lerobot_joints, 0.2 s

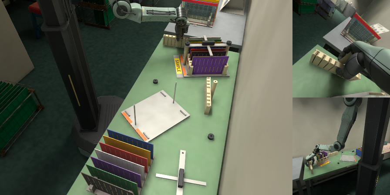R joints -9 13 70 37 -65 -68, 568 203 82, 1 4 -100, 39 92 4, 28, tips 20 35 147, 32 83 150, 8 81 149, -14 52 67. Torso joints 840. Base. Camera 307 -1108 901, 2 68 -73, 100 -3 -1
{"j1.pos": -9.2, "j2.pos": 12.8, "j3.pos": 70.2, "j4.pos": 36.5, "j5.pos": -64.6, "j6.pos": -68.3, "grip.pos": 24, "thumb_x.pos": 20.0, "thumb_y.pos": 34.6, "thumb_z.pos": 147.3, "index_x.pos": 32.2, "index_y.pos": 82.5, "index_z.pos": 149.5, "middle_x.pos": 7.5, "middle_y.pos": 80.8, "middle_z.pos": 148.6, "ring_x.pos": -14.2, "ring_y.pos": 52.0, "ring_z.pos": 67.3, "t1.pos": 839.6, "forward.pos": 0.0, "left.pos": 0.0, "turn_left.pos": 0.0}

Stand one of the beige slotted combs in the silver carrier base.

{"j1.pos": -9.0, "j2.pos": 11.8, "j3.pos": 76.3, "j4.pos": 35.3, "j5.pos": -68.8, "j6.pos": -65.2, "grip.pos": 11, "thumb_x.pos": 24.4, "thumb_y.pos": 68.1, "thumb_z.pos": 133.5, "index_x.pos": 28.5, "index_y.pos": 62.1, "index_z.pos": 143.3, "middle_x.pos": 7.5, "middle_y.pos": 65.2, "middle_z.pos": 142.5, "ring_x.pos": -14.2, "ring_y.pos": 52.1, "ring_z.pos": 67.4, "t1.pos": 839.7, "forward.pos": 0.0, "left.pos": 0.0, "turn_left.pos": 0.0}
